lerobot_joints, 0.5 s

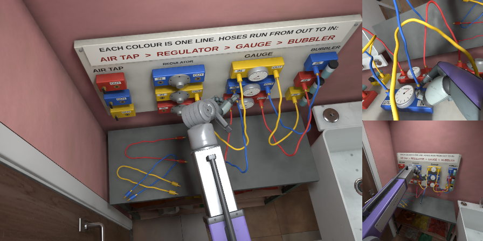R joints 0 100 149 -38 -74 -114, 756 -160 336, 48 -87 -14, 2 17 -99, 0, tips 17 37 121, 16 61 122, 7 33 70, -8 29 64, -17 31 56. Torso joints 687. Base. Camera 327 128 1277, 38 -9 -92, -24 -97 0
{"j1.pos": -0.1, "j2.pos": 100.0, "j3.pos": 148.7, "j4.pos": -37.7, "j5.pos": -74.3, "j6.pos": -113.7, "grip.pos": 0, "thumb_x.pos": 16.7, "thumb_y.pos": 37.4, "thumb_z.pos": 121.4, "index_x.pos": 16.5, "index_y.pos": 60.7, "index_z.pos": 122.0, "middle_x.pos": 6.7, "middle_y.pos": 32.6, "middle_z.pos": 69.8, "ring_x.pos": -7.5, "ring_y.pos": 28.9, "ring_z.pos": 64.0, "little_x.pos": -16.7, "little_y.pos": 31.2, "little_z.pos": 56.1, "t1.pos": 686.5, "forward.pos": 0.0, "left.pos": 0.0, "turn_left.pos": 0.0}

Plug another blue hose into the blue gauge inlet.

{"j1.pos": -0.3, "j2.pos": 100.2, "j3.pos": 152.4, "j4.pos": -37.7, "j5.pos": -74.6, "j6.pos": -113.7, "grip.pos": 0, "thumb_x.pos": 19.9, "thumb_y.pos": 62.5, "thumb_z.pos": 108.7, "index_x.pos": 20.9, "index_y.pos": 33.4, "index_z.pos": 111.1, "middle_x.pos": 6.7, "middle_y.pos": 32.3, "middle_z.pos": 70.0, "ring_x.pos": -7.7, "ring_y.pos": 29.1, "ring_z.pos": 62.8, "little_x.pos": -16.1, "little_y.pos": 30.9, "little_z.pos": 57.6, "t1.pos": 686.5, "forward.pos": 0.2, "left.pos": 0.0, "turn_left.pos": 0.0}
